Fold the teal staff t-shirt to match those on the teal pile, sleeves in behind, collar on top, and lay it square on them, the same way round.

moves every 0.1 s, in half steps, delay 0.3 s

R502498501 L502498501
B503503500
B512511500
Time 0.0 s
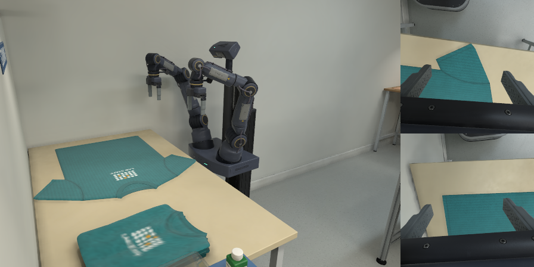C519 R429589680500600500557500418110e468561741 L494590601500600500557500418110e562561627

B525521500
B536530500
B541535500
B544537499
L502500501 B542535499
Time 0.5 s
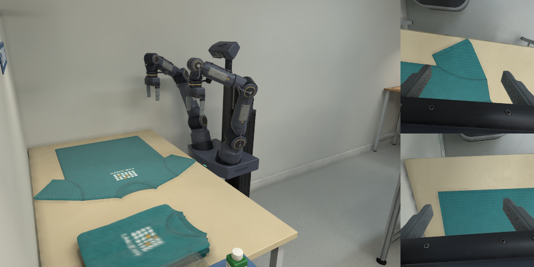C519 R428589675500600500557500418110e466561734 L493589596500600500557500418110e560561621

R502498505 B537531500
B526523500
B514512500
hold
hold
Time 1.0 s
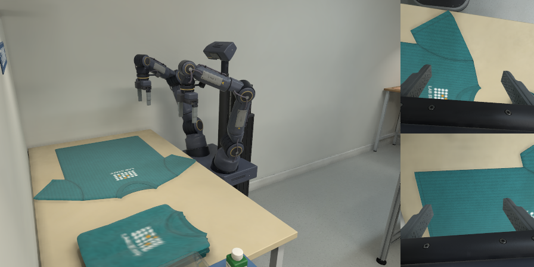C519 R420589645500600501557500418110e459561708 L485590566500600500557500418110e553561594

hold
hold
R500498500 L500498500
R501490503e500492500 L501490503e500492500
R503480503e500482500 L503480503e500482500
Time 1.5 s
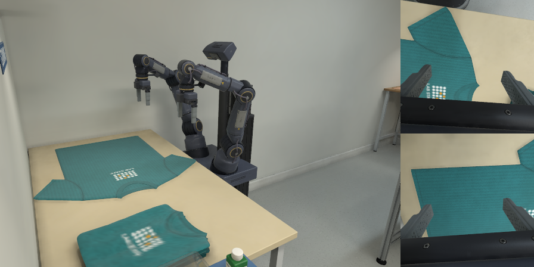C519 R419589643500600500557500418110e458561704 L484590564500600500557500418110e552561590

R502468501e500468500 L501468503e500468500
R502456501e500460500 L502458501e498460499
R501446503e498456495 L502448501e496456499
R501444503e498458495 L502444501e494456498
R502452501e499456497 L501450503e496456499
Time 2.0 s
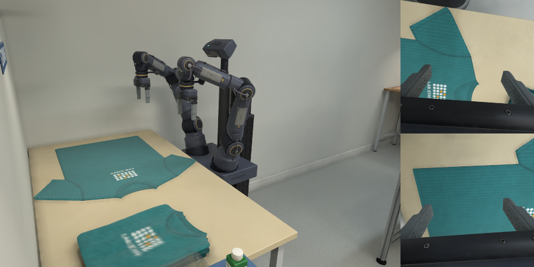C519 R419584643500600500557500418110e458558704 L484585564500600500557500418110e552557590

R502456501e500456500 L501456503e500456500
R502456501e500456500 L501456503e500456500
R501454503e500456500 L501454503e500456500
R501456503e500456500 L502456501e500456500
R502456501e500456500 L502456501e500456500
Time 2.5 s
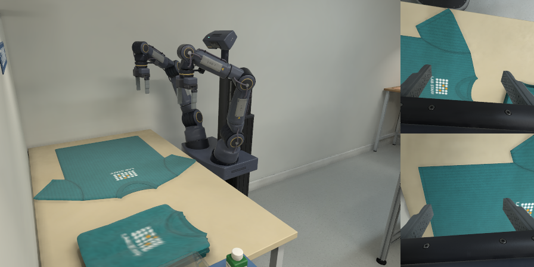C519 R419571643500600500557500418110e457546703 L484572564500600500557500418110e551546589

R502456501e500456500 L502456501e500456500
R502456501e500456500 L501454503e498456499
R501454503e500456500 L501454503e500456500
R501456503e500456500 L501456503e500456500
R501456503e500456500 L502456501e500456500
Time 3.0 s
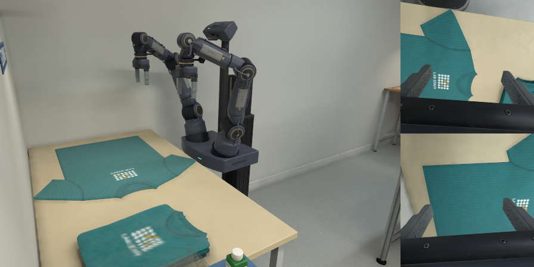C519 R419559643500600500557500418110e457535703 L484561564500600500557500418110e551534589

R502458501e499456502 L502458501e500456500
R504464501e500456504 L502464501e504456501
R503476503e502466505 L503476503e504466501
R501486503e501482503 L503486503e502482501
hold
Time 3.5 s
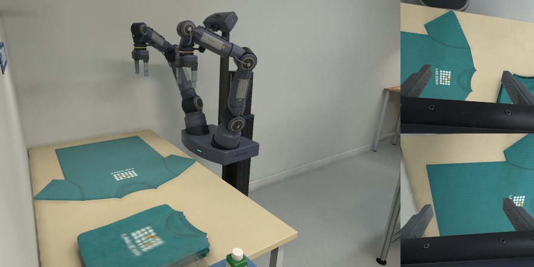C519 R419548643500600500557500418110e457523703 L484549564500600500557500418110e551523589

hold
hold
hold
L503502482499498502500
L506506462497496503500
L508510445496494505500
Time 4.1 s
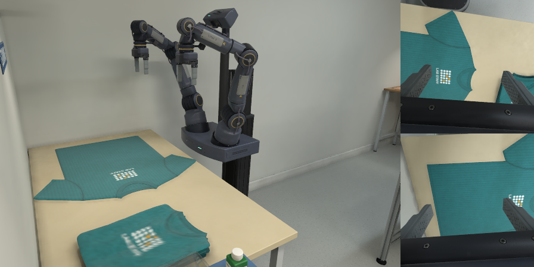C519 R419546643500600500557500418110e458519704 L484547564500600500557500418110e552518590

L509510439496492505500
L508512430494490504500
L510512425493490506500
L512514414493488508500
L511514410493488508500
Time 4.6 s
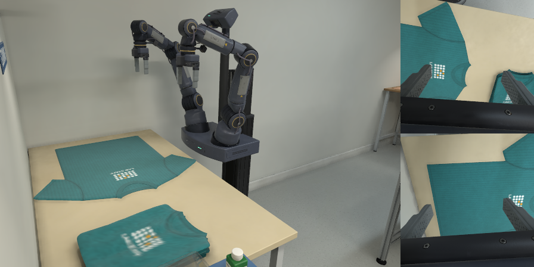C519 R419546643500600500557500418110e458519704 L485549554497600498560500420110e552518589

L510518407492488505500
L511518406492488505500
L512516404493488508500
L514516404493488508500
L512516408491488507500
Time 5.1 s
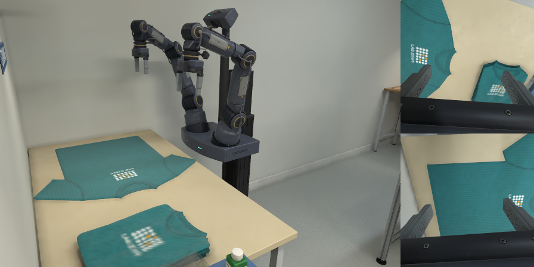C519 R419546643500600500557500418110e458519704 L487553532493599492568499426110e548520585

L511516410491488507500
L509514416493490508500
L510514418493490506500
L509512426493490506500
L508510435493490506500
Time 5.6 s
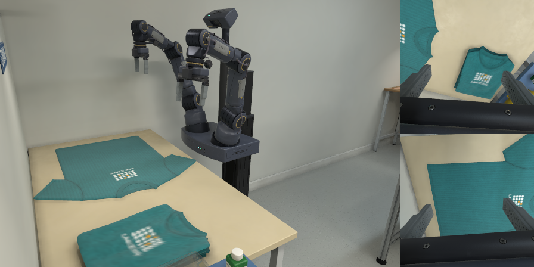C519 R419546643500600500557500418110e458519704 L490558507488598485575499434110e541523577

L507508443494492504500
L507508455495494502500
L504504474
hold
L501498503
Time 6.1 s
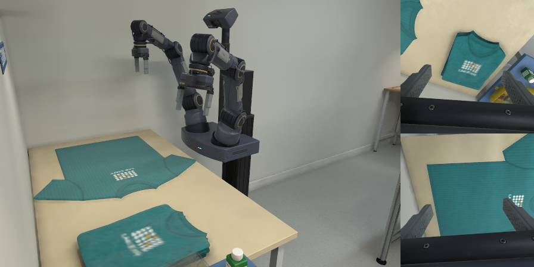C519 R419546643500600500557500418110e458519704 L492562488484597479580500441110e534531567

hold
hold
hold
hold
L500496504
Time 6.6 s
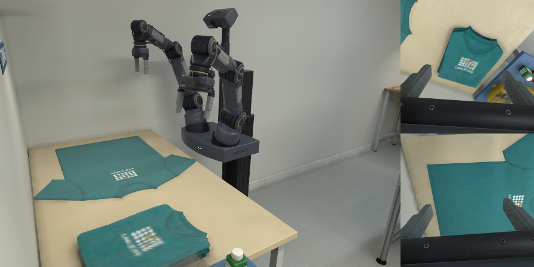C519 R419546643500600500557500418110e458519704 L493563484484596478581500442110e533532564

L502496505
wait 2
L501498503
hold
R495508507500506500496 L496504511500508500496
R486520514500518500500 L486516525499520497500
R476532523500526500492 L478526539500532496492
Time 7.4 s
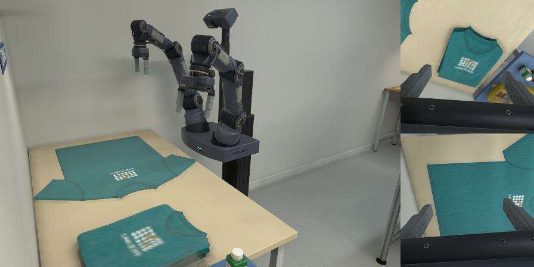C519 R419546643500600500557500418110e458519704 L493562485484596477581500442110e533532565

R470540527500530500500 L476530546500536494500
R468544528500530500496 L473534547500536494496
R466546527500528500500 L472538549500534496500
R462550530499528502496 L470542555500534496496
R462554530499528502500 L470544555500534494500
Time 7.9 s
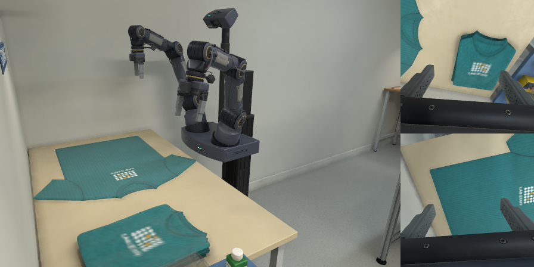C519 R414553647500600501540500408098e458519706 L488568492483597481566497425098e536529569

R462560532500530500497 L467548556500536494496
R460562532500530500500 L467550556500536494500
R460564532500530500496 L467552558500536496496
R462566532499530502500 L469556559500536496500
R462568530499528502496 L470556555500534494496
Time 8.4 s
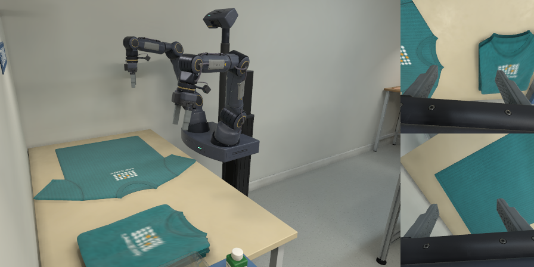C519 R404568654500600500515500401091e458519710 L480580505483598486539494408090e539525573

R462570530500528500500 L471558553500534494500
R462574530500528500496 L469562552500534494497
R463574529499528502500 L471562551500536494500
R468572526499530502496 L475562548500536494496
R469574524500530500500 L476562546500536496500
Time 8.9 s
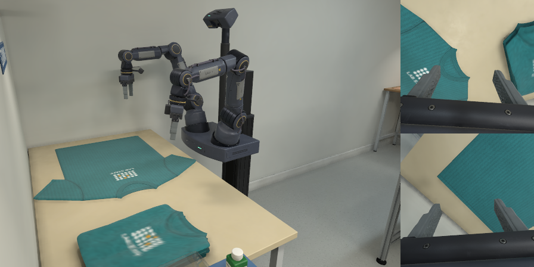C519 R393586662501600500489500401079e455520710 L471596519485598491508493401079e539525575

R472574523500528500496 L477562543500534496496
R474576522500528500500 L480562540500534494500
R477572521499530502496 L482562536500534494496
R478570517499530502500 L483560532500534496500
R484554513499522502500 L489548523501528496500
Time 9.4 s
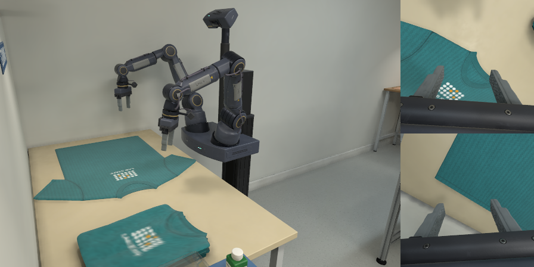C519 R385606668501600500463501407071e449523707 L464612531488599495476493403071e535526572

R495526507500510500500 L498524512501514498500
R501506503 L501504503
hold
hold
hold
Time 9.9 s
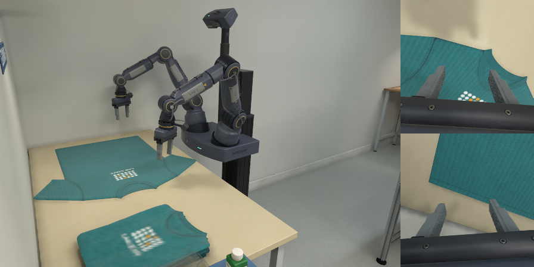C519 R380619671500600500447500415067e443526704 L461624537491600498455494411067e529530569

hold
R504496501 L503500499
hold
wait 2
R493526506500512500496 L496522509501514498496
R487554510500524500492 L493544519500528496492
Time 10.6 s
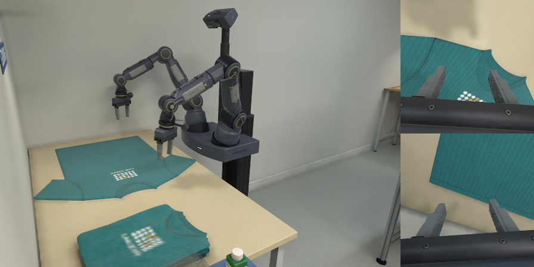C519 R381619671500600500447500415067e443526704 L461624536491600498456494411067e529530569

R487568512500530500500 L490558520500536494500
R490562509499530502488 L491552518500536494490
R495556509499528502500 L497548514500534496500
R495554507500528500495 L498546512500534496496
R495552507500530500500 L499544508500534496500
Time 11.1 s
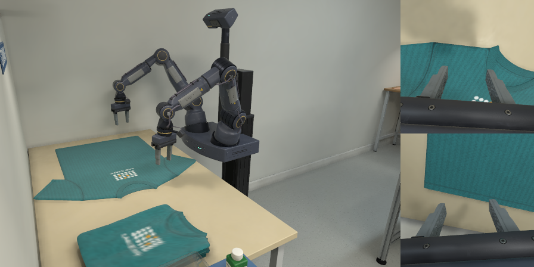C519 R378630673500600500434500425064e439528701 L459633539494600500439496421055e525533566

R496548505499528502500 L500542506500532494500
R499544504499520502500 L500536504500524496500
R499542502500512500500 L500534504499516497500
R502538501 L501532503
R502530501500502500503 L501526503500502500503
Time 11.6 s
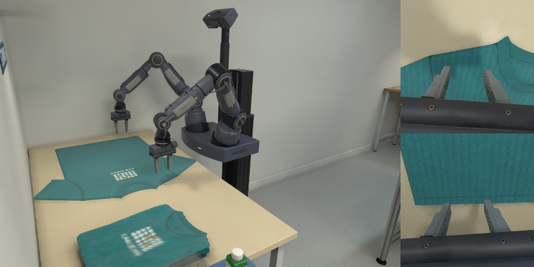C519 R377642674500600500418500442051e433533697 L458644542499600501419500441051e519539561

R502516501 L502514501
L502504501
hold
R502498501500500500496 L502498501500500500503
L502498501500500500496
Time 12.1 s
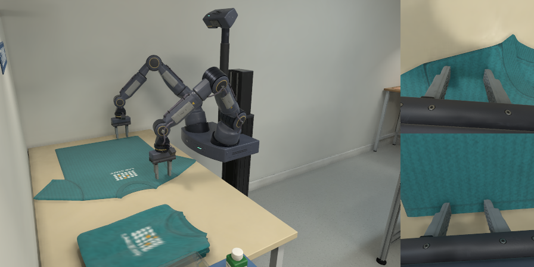C519 R376652675500600500415500447052e428537695 L458651542500600501415501447051e516543559

hold
hold
L501500503500500500506
R502506501 L499504502
R502512501 L500508500
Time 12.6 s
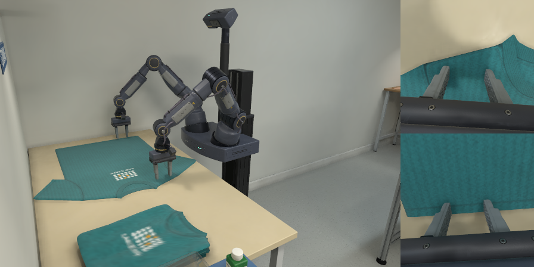C519 R376652675500600500415500447051e428537694 L458652542500600501415501447050e516543559

R502514501 L502508501
R502512501
R502508501 L502500501
R502506501 L502500501
R502506501 L502502501
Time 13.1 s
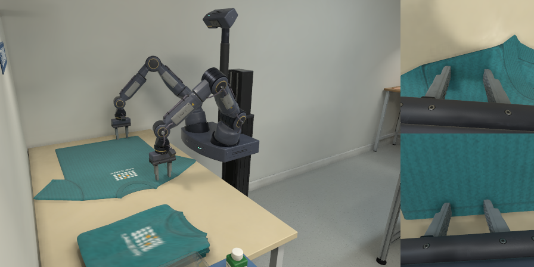C519 R376654675500600500415500447051e427538694 L458653542501600501415501447050e515543559

R502504501
L500502500
hold
hold
L502500501
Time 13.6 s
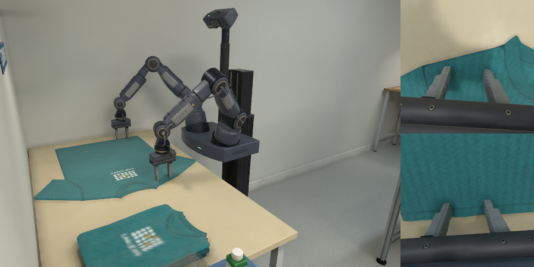C519 R376655675500600500415500447051e427539694 L458654542501600501415501447050e515544559

R502502501 L502502501
hold
hold
hold
L499500502
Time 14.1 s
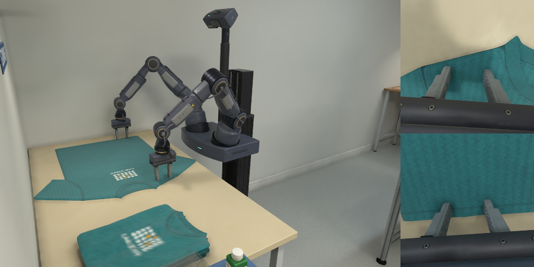C519 R376655675500600500415500447051e427539694 L458654542501600501415501447050e515544558

L499502502
L502502501
L502502501
L502504501
hold
L502504501500500500500
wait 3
R502504501500500500493 L502504501500500500494
hold
L502502501500500500494
R502504501500500500504
L502504501
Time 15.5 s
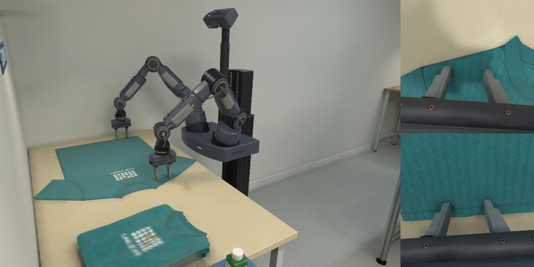C519 R376655675500600500415500447050e427539694 L458655542500600500415500447050e515544558

L504504501501500498497
hold
hold
L504504501500500500509
hold
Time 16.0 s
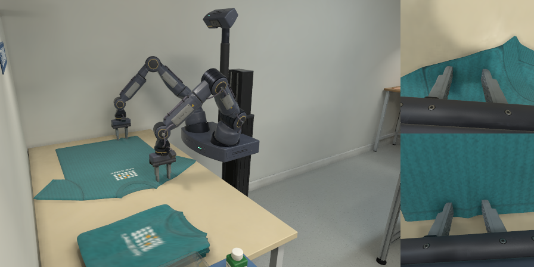C519 R376655675500600500415500447044e427539694 L458655542500600500415500447044e515544558

hold
hold
hold
hold
hold
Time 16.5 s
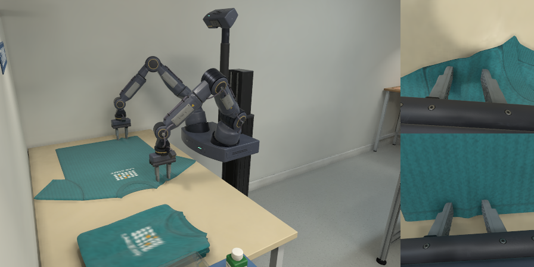C519 R376655674500600500415500447044e427539694 L458655542500600500415500447043e515544558

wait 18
R502506501
hold
R502504501
hold
hold
hold
hold
hold
hold
hold
hold
hold
hold
hold
hold
hold
hold
R502504501500500500493 L504504501501500498494
hold
hold
hold
hold
hold
R504504501500500500494 L504504501500500500494
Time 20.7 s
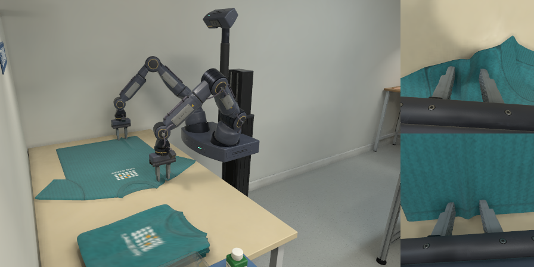C519 R376655674500600500415500447038e427539693 L458655542500600500415500447038e515544558

hold
R504504501500500500497 L504504501501500498497
hold
R501504503500500500496 L504504501500500500496
L504504501500500500500
R504504501500500500497 L504504501501500498497
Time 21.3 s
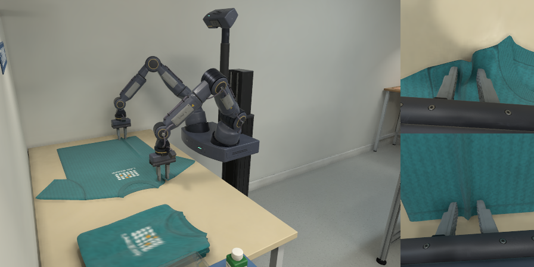C519 R376655674500600500415500447029e427539693 L458655542500600501415500447029e515544558

hold
R504506501500500500496 L504504501500500500496
hold
R501504503501500498497 L504504501500500500497
L504504501501500498500
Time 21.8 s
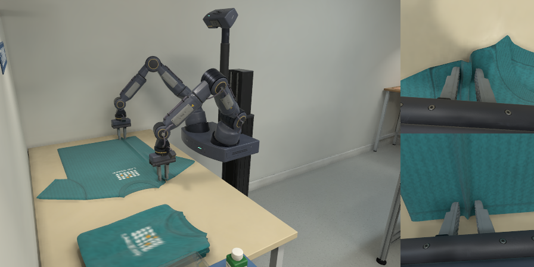C519 R376655674499600500415500447020e427539694 L458655542500600501415500447020e515544558

R502504501500500500495 L504504501501500498495
hold
hold
hold
R504504501500500500495 L504504501500500500495
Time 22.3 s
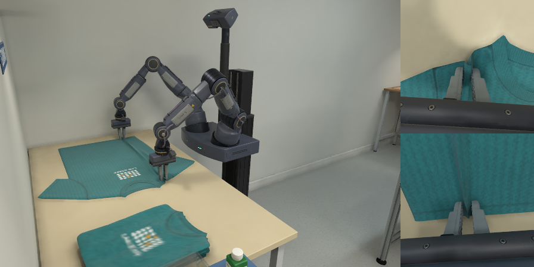C519 R376655674500600500415500447014e427539693 L458655542500600501415500447013e515544558

hold
R504504501500500500497
hold
hold
hold
hold
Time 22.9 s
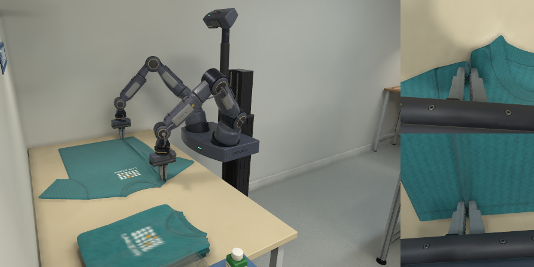C519 R376655674499600500415500447005e427539693 L458655542499600500415500447007e515544558

R501506503499500497490
hold
R502504501500500500500
hold
hold
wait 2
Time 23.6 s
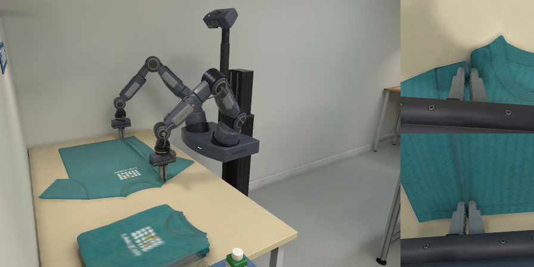C519 R376655674500600500415500447005e427539694 L458655542499600500415500447007e515544558

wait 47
R502500501 L504500501
R504482501 L504482501
R504460501 L503460499498500499500
R504442500499498502500 L503442497497500501495
R503436499 L505436498
R503430497497500503500 L506430496497500501500
R505428498 L506430496497500503500
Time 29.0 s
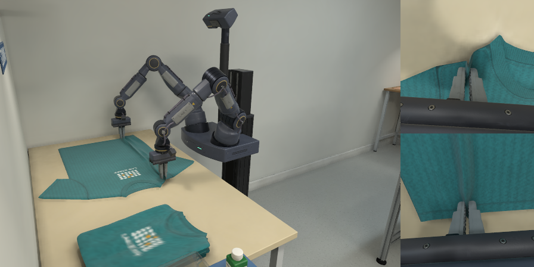C519 R376651674500600500415500447005e429537694 L458651542500600500415500447006e517542559

R507422498499500504500 L508424497498500506500
R508418497498500506500 L510420497499500504500
R510414497498500506500 L510414495497500503500
R509418499496500505500 L508418497496500505500
R506448500 L507448498
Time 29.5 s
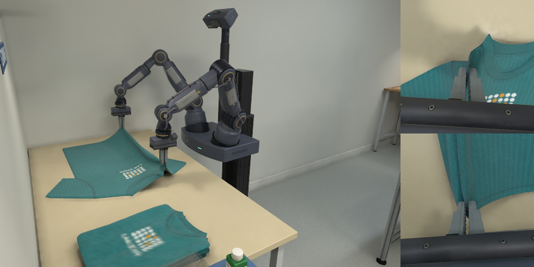C519 R377633674497600498415497447005e438529699 L459633541497600498415497447004e525534565

L504480500
R501498498
L500500500
hold
hold
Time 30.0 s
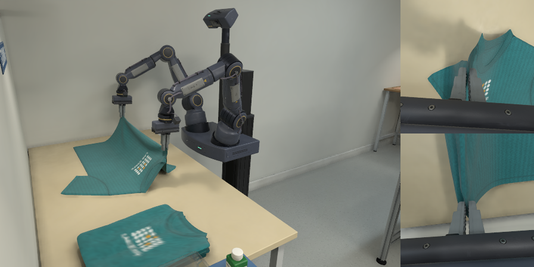C519 R379618673494600496415493447005e447524704 L461618540494600496415493447004e532529570

hold
hold
hold
hold
hold
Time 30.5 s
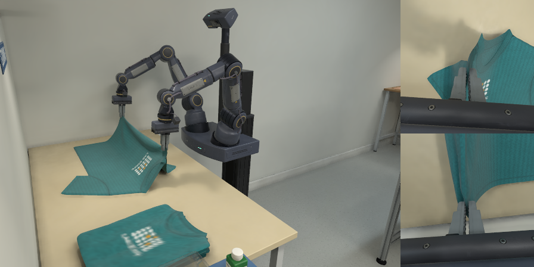C519 R379618673494600496415493447005e447524704 L461618540495600496415493447004e531529570

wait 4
R504462500499500502500 L506462500499500504500
R511424500498500506500 L511424498496500505500
R515402499497500507500 L518402498495500507500
R518402498495500507500 L518402498495500507500
R518406498495500507500 L518406498496500505500
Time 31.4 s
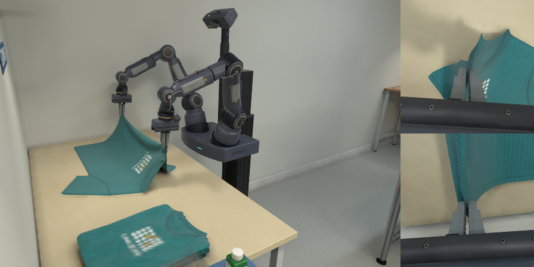C519 R379613673493600495415492447005e448523704 L461613540493600496415492447004e533528570

R520406499495500507500 L520404499496500505500
R522402500497500507500 L523402501495500507500
R525406503497500507500 L525406501495500509500
R526408504495500507500 L525408501495500509500
R529410503495500509500 L527410502495500509500
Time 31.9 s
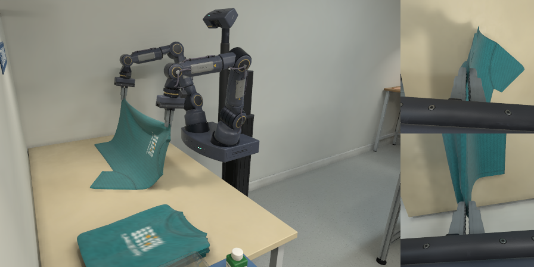C519 R383590672487599492416485448005e459519713 L465590540488599492416486448004e542523578

R531412503495500509500 L531412503495500509500
R532414506495500509500 L533414504495500509500
R534418507495500509500 L534418507495500509500
R536422507495500509500 L538422508495500509500
R537428510495500509500 L539426509495500509500
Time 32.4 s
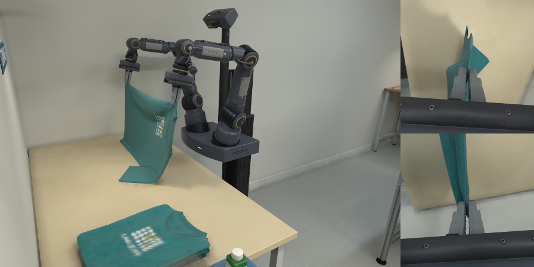C519 R390566673480597488417476449005e468518721 L472567540481597487417477449004e551520585

R541430512495500509500 L541428510495500509500
R542434512495500509500 L541434512495500509500
R542438512495500509500 L542440512495500509500
R544444515495500509500 L544444515495500509500
R545450517496500509500 L545450516495500509500
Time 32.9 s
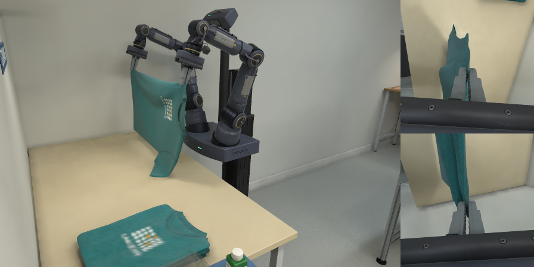C519 R400545675472594482420467450005e474519728 L482545542472594482420467450004e559519592

R547454518496500509500 L547454518495500509500
R547458518495500509500 L547458518495500509500
R544464519495500509500 L547464518495500509500
R544468519495500509500 L547470518495500507500
R544474519495500509500 L544474519495500507500
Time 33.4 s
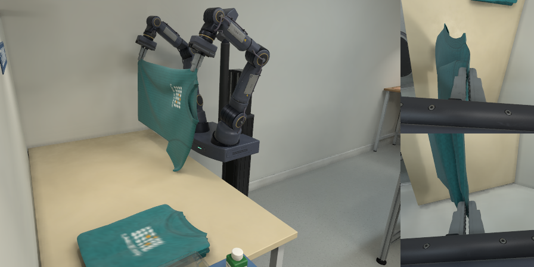C519 R411532679465591478423458452005e479522735 L493532546465591478423458452004e567519598

R544480519495500507500 L542478519495500507500
R541484520495500507500 L542482519495500507500
R540486520495500507500 L542486519495500507500
R540488520498500506500 L540488520495500507500
R540490520498500506500 L538490519495500507500
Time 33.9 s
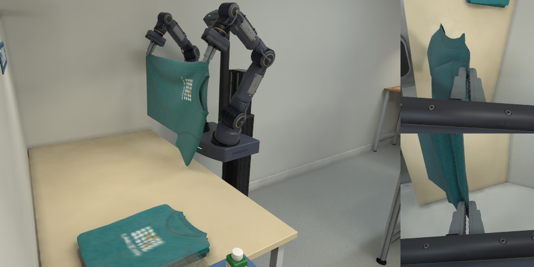C519 R423525684458587474426451454005e484525743 L505525551459587474426451454004e575520607

R538494519496500505500 L536494518498500506500
R534496518496500505500 L536496518498500506500e524510533
R532498517498500506500 L532498517496500505500
R526498515498500506500 L526500515
R516500508 L516500508499500502500
